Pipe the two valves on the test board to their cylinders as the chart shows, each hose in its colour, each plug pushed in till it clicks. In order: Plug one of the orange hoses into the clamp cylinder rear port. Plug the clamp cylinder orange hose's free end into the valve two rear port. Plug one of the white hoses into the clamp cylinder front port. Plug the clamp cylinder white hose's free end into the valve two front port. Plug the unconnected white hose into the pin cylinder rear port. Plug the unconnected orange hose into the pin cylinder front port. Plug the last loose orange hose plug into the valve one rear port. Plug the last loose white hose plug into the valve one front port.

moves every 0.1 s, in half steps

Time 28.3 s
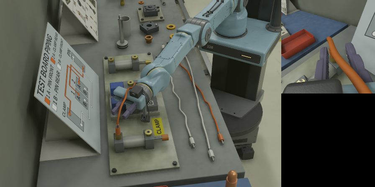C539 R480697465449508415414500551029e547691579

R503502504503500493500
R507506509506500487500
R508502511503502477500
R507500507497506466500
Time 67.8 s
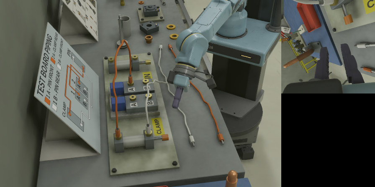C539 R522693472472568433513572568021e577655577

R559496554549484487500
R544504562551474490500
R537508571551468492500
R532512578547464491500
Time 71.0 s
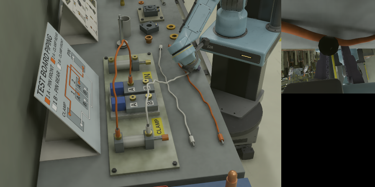C539 R550726566539578550421500561021e572637589

R500504500
hold
hold
R500500500502500500478
hold
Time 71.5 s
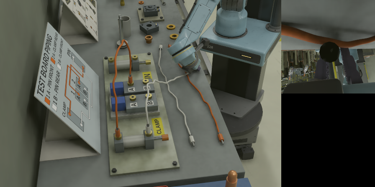C539 R550726566539577550421500561016e572637589

hold
hold
hold
hold
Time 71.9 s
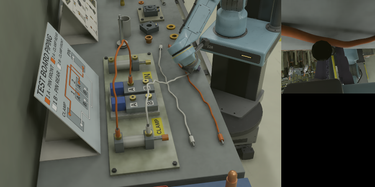C539 R550726566539577550421500561012e572638589

R500492500
R500478498
R493460493494502503500
R482442485489504508500
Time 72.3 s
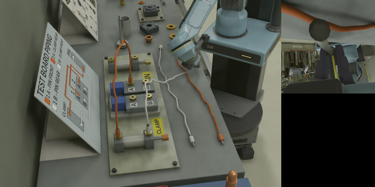C539 R549720564538579548422500562012e573635591

R465432471480510517500
R449430457468516529500
R435434445461518536500
R428444440461518538500
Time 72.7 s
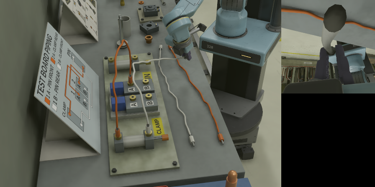C539 R537705554523594523429500571012e575627598

R421454433459520540500
R420462435462520542500e515492504
R418466437464520544500e518498497
R423476441466520545500
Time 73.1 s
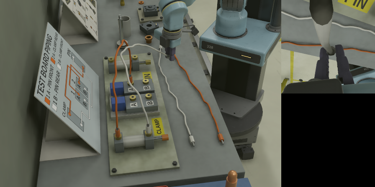C539 R519697541493600496441500581012e577625599

R428484448467520547500
R435492455469520547500
R444500464471518549500
R449508471473518550500
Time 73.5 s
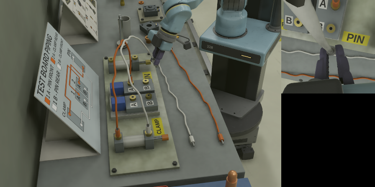C539 R505696532457588478454500589012e583626596

R458516476476518546500
R465526481481516537500
R476530487490510526500
R485530492496504513500
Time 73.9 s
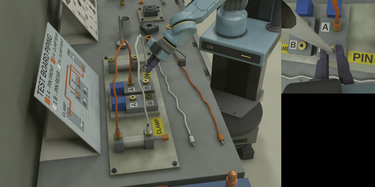C539 R498701528436572474463500593012e591633588

R492522497
R498512500
hold
hold
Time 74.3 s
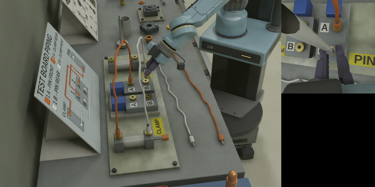C539 R498703528435572474463500593012e591635586

hold
hold
hold
R498508500
R496516501
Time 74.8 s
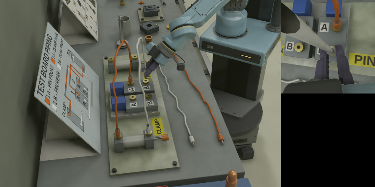C539 R498704528435572474463500593012e591636586

R496518501
R498516502
R500518502
R500522500
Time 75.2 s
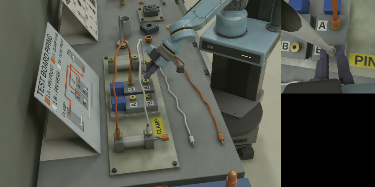C539 R497707529435572474463500593012e590637585

R498530498
R498530498
R497530496
R497528496
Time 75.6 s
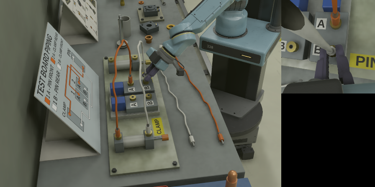C539 R497710529435571474463500593012e590638584

hold
R498524498
R498516498
R498506498
R498500498
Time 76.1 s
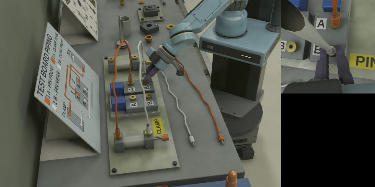C539 R497710529435572474463500593012e590638584

R498496498
R498494498
hold
hold
R500500500500500500500
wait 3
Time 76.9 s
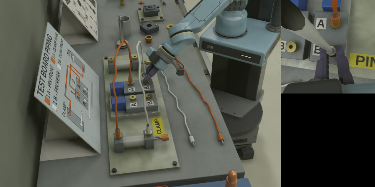C539 R497710529436572474463500593012e590638585

R500500500500500500514
R500500500500500500509
hold
hold
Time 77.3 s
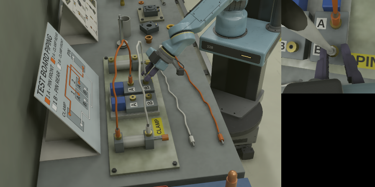C539 R497710528436572474463500593021e590638585

R504496499
R512488498500500502500
R527480504
R549474517500498500500
